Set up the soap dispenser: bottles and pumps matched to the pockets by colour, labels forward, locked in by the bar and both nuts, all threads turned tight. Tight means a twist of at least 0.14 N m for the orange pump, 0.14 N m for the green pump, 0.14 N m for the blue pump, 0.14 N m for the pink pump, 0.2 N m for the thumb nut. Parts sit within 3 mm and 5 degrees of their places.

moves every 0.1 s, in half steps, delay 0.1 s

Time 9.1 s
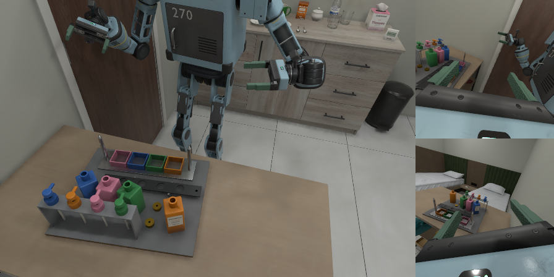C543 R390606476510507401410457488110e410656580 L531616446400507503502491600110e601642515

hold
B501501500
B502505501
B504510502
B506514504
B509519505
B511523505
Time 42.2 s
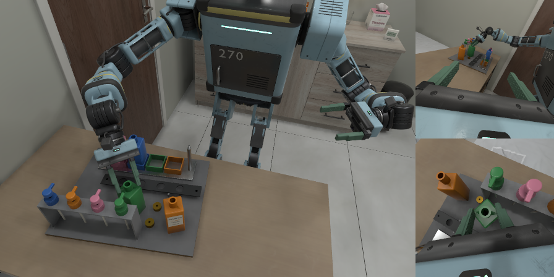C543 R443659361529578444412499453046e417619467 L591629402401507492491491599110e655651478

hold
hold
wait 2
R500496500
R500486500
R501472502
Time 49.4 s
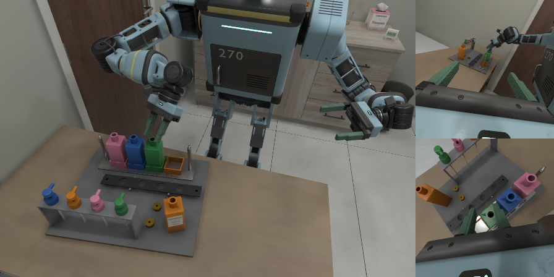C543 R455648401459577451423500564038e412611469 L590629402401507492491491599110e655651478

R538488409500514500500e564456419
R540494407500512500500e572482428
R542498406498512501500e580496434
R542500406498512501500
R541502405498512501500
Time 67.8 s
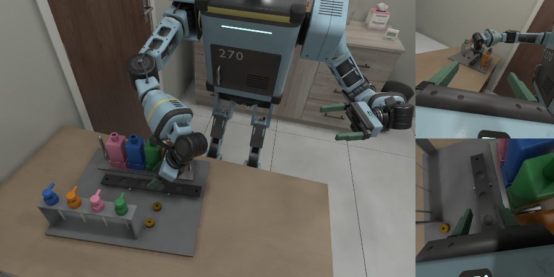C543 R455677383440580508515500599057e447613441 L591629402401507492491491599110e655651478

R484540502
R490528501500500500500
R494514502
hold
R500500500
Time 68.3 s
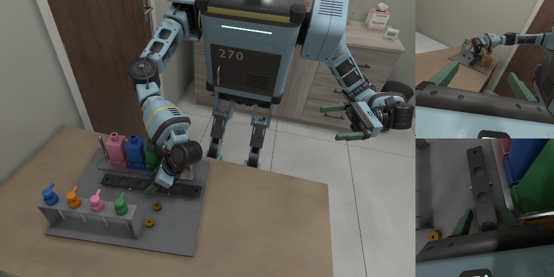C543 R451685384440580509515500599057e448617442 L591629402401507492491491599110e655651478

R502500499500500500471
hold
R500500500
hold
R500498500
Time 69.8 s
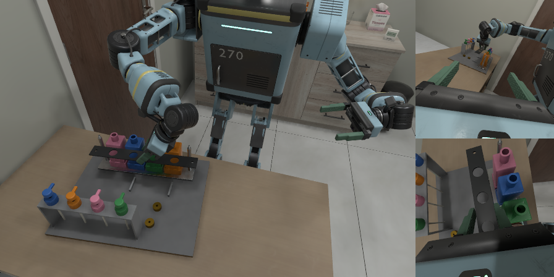C543 R448654390440580508514501599041e435595444 L591629402401507492491491599110e655651478

R485480570e460442531
R487496569e468452529
R493504553e478474520
R496506534e487492512
R498502515
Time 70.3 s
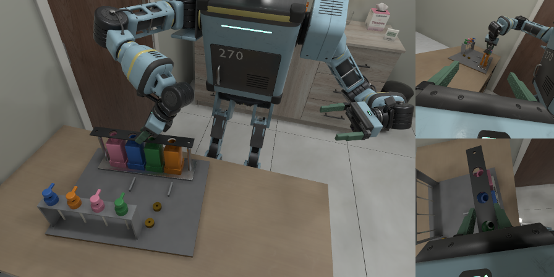C543 R445651407440579509515500599041e425581451 L591629402401507492491491599110e655651478

hold
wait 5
R502502499
R501506498499500498500
R501508498
R500510500
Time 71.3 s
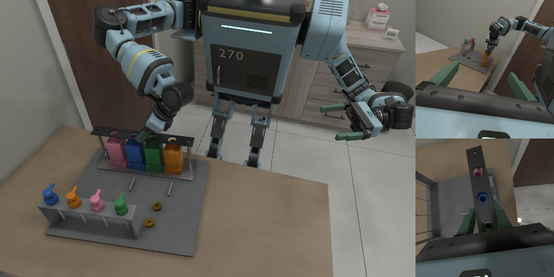C543 R445651408440580509515500599041e425581452 L591629402401507492491491599110e655651478

R500510500
R502510499
R501510498
R500512500
R500512500
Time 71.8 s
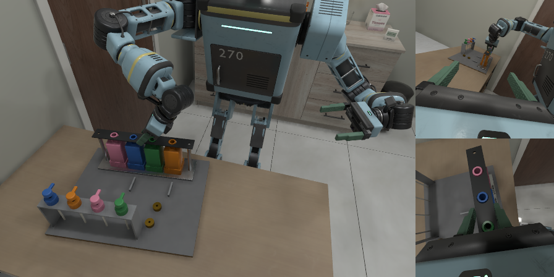C543 R445654407441580509515500599041e425583451 L591629402401507492491491599110e655651478

R500512500
R500510500
R500510500
R500510500
R500508500
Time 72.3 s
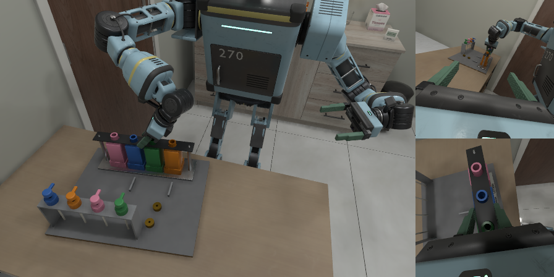C543 R445657407441580509515500599041e425584451 L591629402401507492491491599110e655651478

hold
R500500500
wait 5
R500500500500500500513
hold
hold
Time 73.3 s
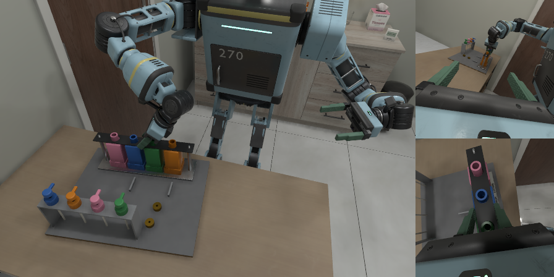C543 R445658407440580509515500599045e425585451 L591629402401507492491491599110e655651478

hold
R500496500
R500484500
R501472498500498500492
R502466493500496500500
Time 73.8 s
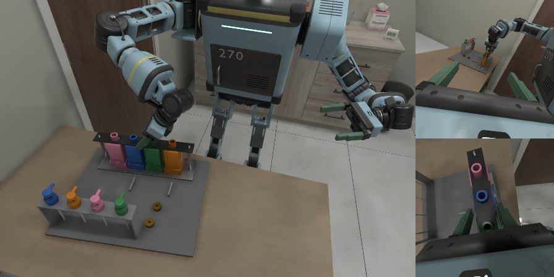C543 R445656407440580509515500599054e425584451 L591629402401507492491491599110e655651478

R503468487500490500500
R505478478500478500500
R508488467500470500500
R513494453500464500500
R513496447500462500500
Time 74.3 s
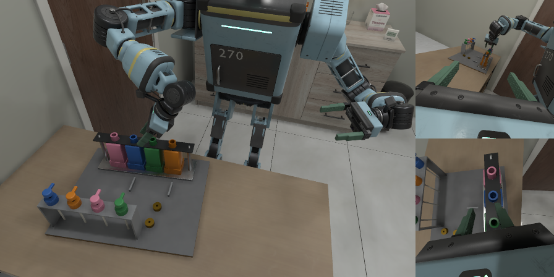C543 R447650401440580497496500600046e425580451 L591629402401507492491491599110e655651478

R514498449502462499500
R514498451499462498500
R515500453499462498500
R513502453500462500500e505492497
R513506455500462500500
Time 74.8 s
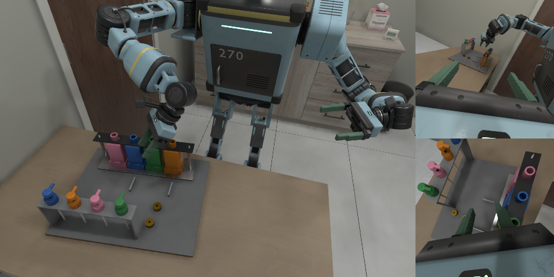C543 R451649387445580477461500592046e428579450 L591629402401507492491491599110e655651478

R514508459499462498500
R513512463499464498500
R512516466500464500500
R512518468500462500500
R513520470499462498500
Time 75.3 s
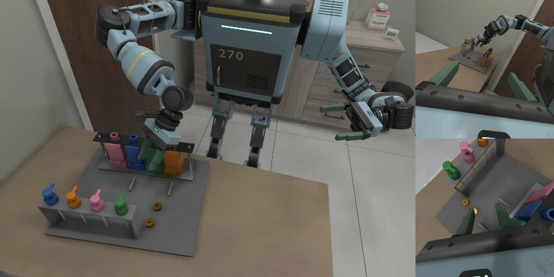C543 R454652376457580459431499572046e427580449 L591629402401507492491491599110e655651478

R512524474499462498500
R509530479500462500500e491510506
R510534481500462500500e491510506
R510534483499464498500e489516507
R509540487499464498500e488520509
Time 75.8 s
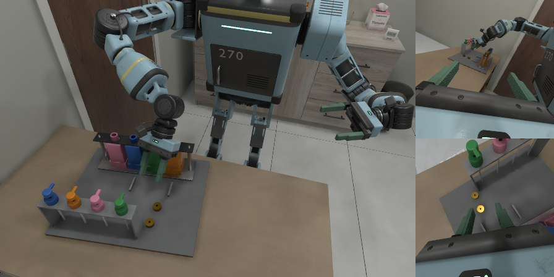C543 R457660370474581447410500543046e425583451 L591629402401507492491491599110e655651478

R508542490500462500500
R508542490500462500500
R508542490499464498500
R508538492499464498500
R507534494500470500500
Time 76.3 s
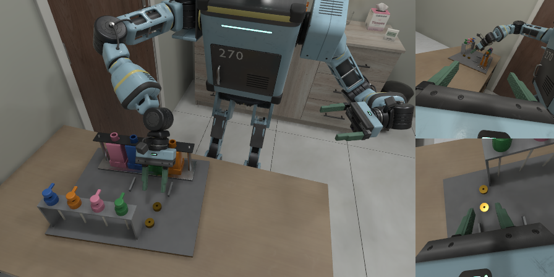C543 R459671367495581441400500509046e423589453 L591629402401507492491491599110e655651478

R505524495500480500500
R503514497500488500500e503500497
R502506499500494500500e503496497
hold
R500500500
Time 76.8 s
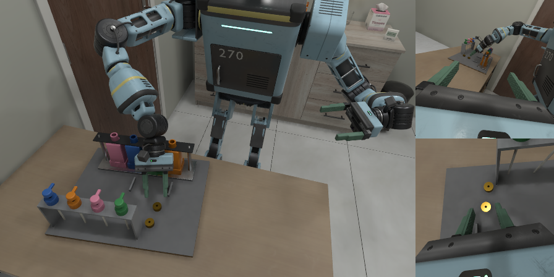C543 R460676366503581441400500494046e423591453 L591629402401507492491491599110e655651478

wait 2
R501510496
R500520492
R500532485
R501538479
R502536483
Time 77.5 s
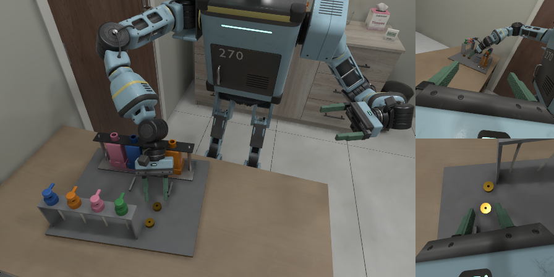C543 R460680364503581441400500495046e425594451 L591629402401507492491491599110e655651478

R501524487
R498512494
hold
hold
R500500500500502500468
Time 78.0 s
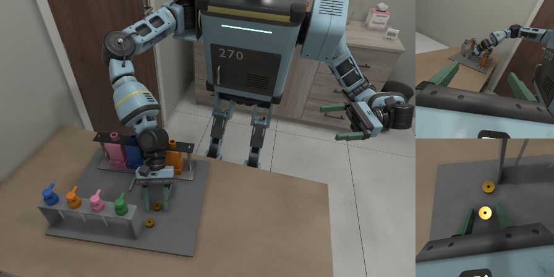C543 R460686361503581441400500495046e428598449 L591629402401507492491491599110e655651478

hold
hold
hold
hold
hold
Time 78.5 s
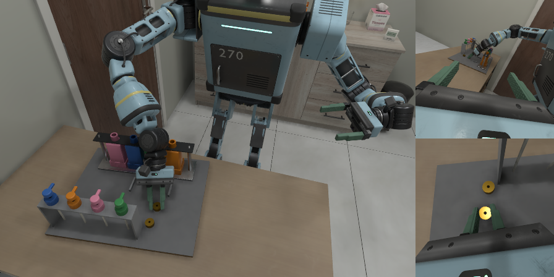C543 R461686361503581441400500495024e428599449 L591629402401507492491491599110e655651478

R500498500
R500488500e498486499
R501474504e494476502
R508454514e484466510
R518436528e476456519
R529432546e471454524
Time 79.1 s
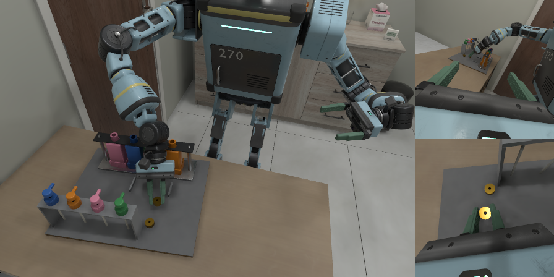C543 R462678363503581441400500496024e426594450 L591629402401507492491491599110e655651478

R538432558e472456526
R542434566e475458525
R542436566e479460524
R541436564e485460521
R542438566e490462517
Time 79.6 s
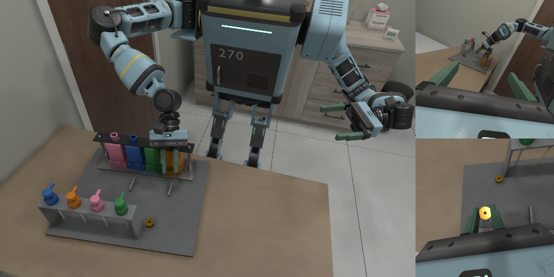C543 R472660380503581441400500496024e419582457 L591629402401507492491491599110e655651478

R542444568e490466517
R545454569e498472509
R538478560e501486502
R531500548e503502495
R519512526e504508493
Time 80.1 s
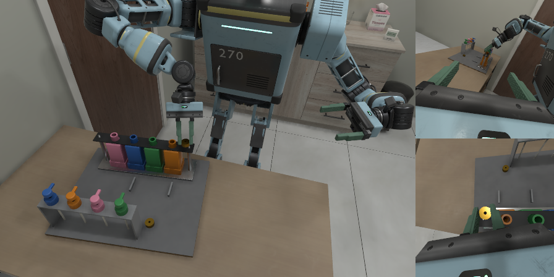C543 R483649397503581441400500496024e417575460 L591629402401507492491491599110e655651478

R507518511
hold
R501504502
hold
hold
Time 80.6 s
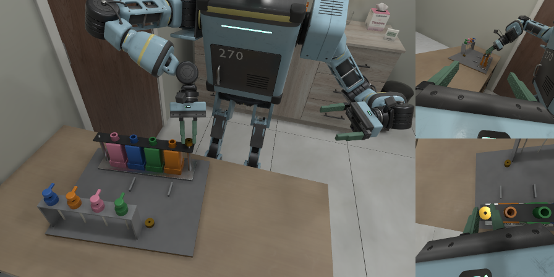C543 R485652400503581441400500495024e418576459 L591629402401507492491491599110e655651478

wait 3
R501502498
R501504496
R501508496
R499510498
R500510500
R500510500
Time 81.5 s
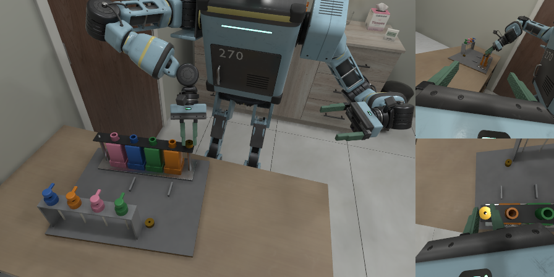C543 R485653399503581441400500495024e418578458 L591629402401507492491491599110e655651478

R500500500
hold
hold
hold
hold
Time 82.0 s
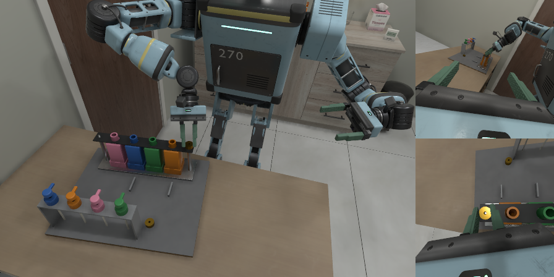C543 R485655399503581442400500495024e418579458 L591629402401507492491491599110e655651478

hold
R500498500
R500492500
hold
hold
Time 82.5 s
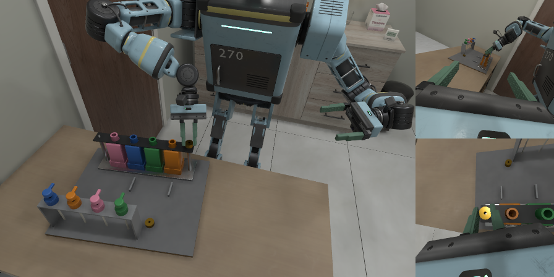C543 R485653399503581441400500495024e418578458 L591629402401507492491491599110e655651478

hold
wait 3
R499506502
R499510502
R500512500
R500510500
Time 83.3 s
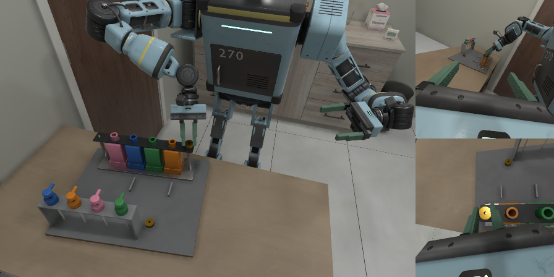C543 R485654399503581441400500495024e418579458 L591629402401507492491491599110e655651478

R500510500
R500500500
hold
hold
hold
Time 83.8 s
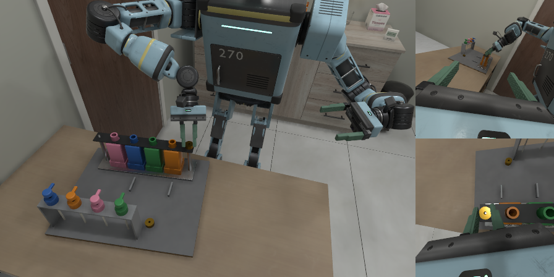C543 R485655399503581441400500495024e418580458 L591629402401507492491491599110e655651478

hold
hold
R500500500500500500516
hold
hold
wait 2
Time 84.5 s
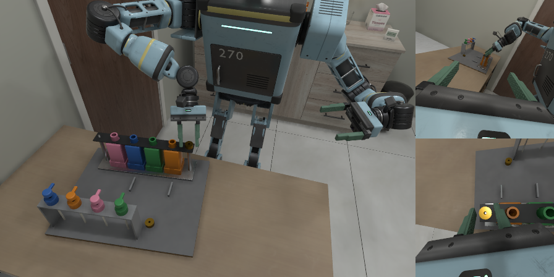C543 R485655399503581441400500495040e418580458 L591629402401507492491491599110e655651478

R500500500504500499500
R500500500508500500500
R500500500515500500500
R501500502521500503500
R499500502528500503500
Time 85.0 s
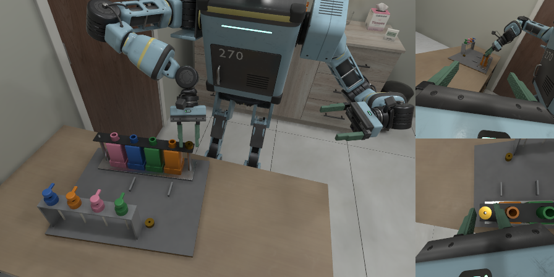C543 R485655399503585448400500496040e419578458 L591629402401507492491491599110e655651478

R499500502532500502500
R499502502532500502500e521480484
R501502504532500502500
R499504504533500502500
R501502502533500500500
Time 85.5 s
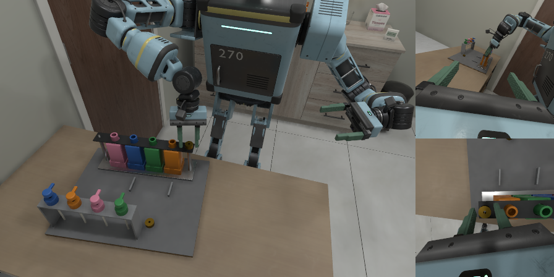C543 R485655400501597475400500495040e424573454 L591629402401507492491491599110e655651478

R501504504529500501500
R501504504525500502500
R499502504517500502500
R501500502511500501500
R500500500
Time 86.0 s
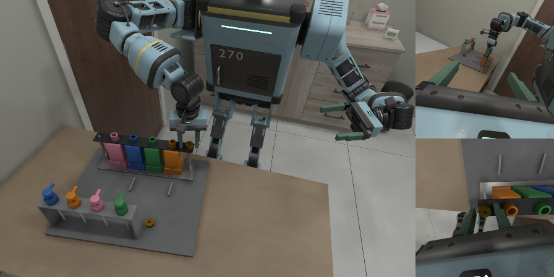C543 R485656401500600498400500495040e429575449 L591629402401507492491491599110e655651478

hold
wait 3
R501502502
R501502504500500500460
hold
hold
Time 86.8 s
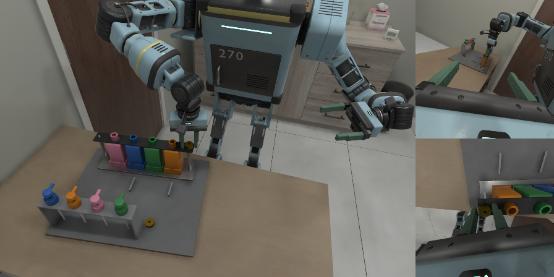C543 R485656402500600499400500495025e430575449 L591629402401507492491491599110e655651478

R500500500
R500500500500504500500
R500500500500526500500e504494499
R500500500500552500500
R500500500500574500500
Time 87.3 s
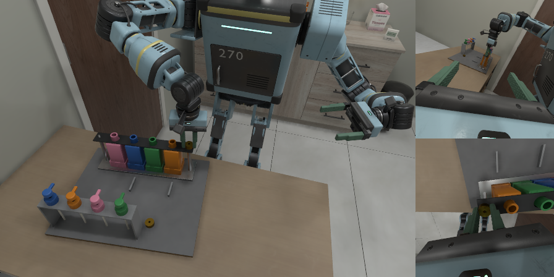C543 R485656402500600499400500509024e430574449 L591629402401507492491491599110e655651478

R500500500500592500500e506488498
R500500500500600500500
R500500500499600498500
R500500500499600498500
R498500501500600500500e504484501
